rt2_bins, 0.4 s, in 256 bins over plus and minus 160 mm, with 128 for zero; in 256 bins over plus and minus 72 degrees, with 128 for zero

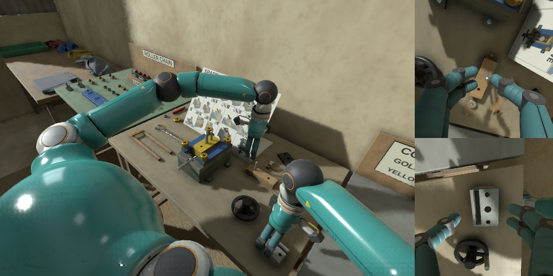R 361 -283 912, 0 0 -100, -99 11 0, 70, tips 0 -45 145, 12 43 147, -12 43 147. L 561 -66 954, -1 0 -100, 95 30 -1, 18, tips 0 18 145, 12 -17 147, -12 -17 147. Base. Camera 27 -335 1453, 58 54 -61, 69 -72 2

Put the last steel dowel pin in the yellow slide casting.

0 128 128 128 128 128 128 112 128 128 128 128 128 128 128 128 128 135 118 120 128 128 146 219 128 128 128 128 128 128 128 128 128 128 128 128
